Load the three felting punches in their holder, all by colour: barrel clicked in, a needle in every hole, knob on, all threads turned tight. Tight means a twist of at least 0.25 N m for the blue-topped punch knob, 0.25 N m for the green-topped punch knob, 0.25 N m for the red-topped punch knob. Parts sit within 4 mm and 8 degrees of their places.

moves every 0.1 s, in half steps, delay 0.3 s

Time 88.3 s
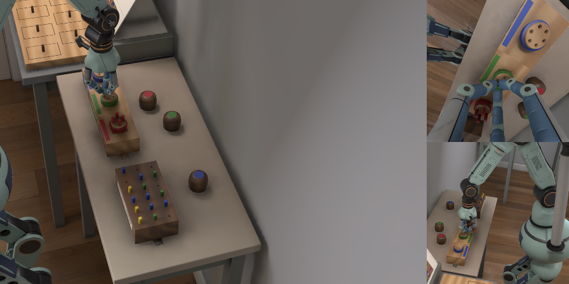C546 R453828609500600500594500534004t500490646i508505646m491505646e415697571

hold
Rt500505497i493496496m507496496
Rt500502499i498498499m502499499
Rt500499500i501501500m499501500
Rt500497500i503502500m497502500
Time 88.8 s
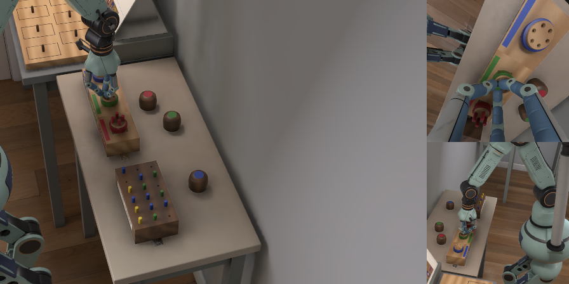C546 R453830609500600500594500534004t500490646i508505646m491505646e416698572

Rt500497500
Rm498501500
Rt500498500i502501500
Rt500498500
R500498500m499501501
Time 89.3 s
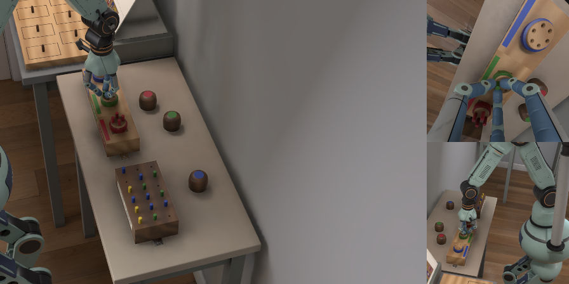C546 R453830609500600500594500534011t500487646i511507646m488507646e416698572

R500486500i501501501
R503472494
R515470473
R530478447
R544488426
R549496417t500499501
R551500417498498500500
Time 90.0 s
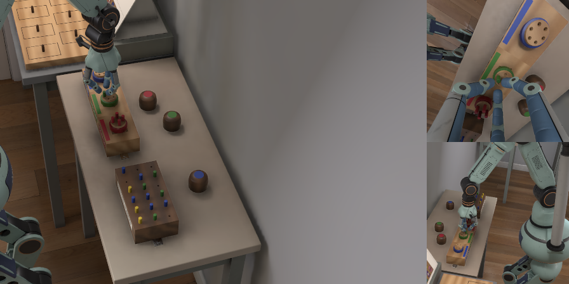C546 R454825607500600500594500534015t500485646i514508647m487508647e414696569

R551500415
R551500413
R549500415
R551500415
R551500415
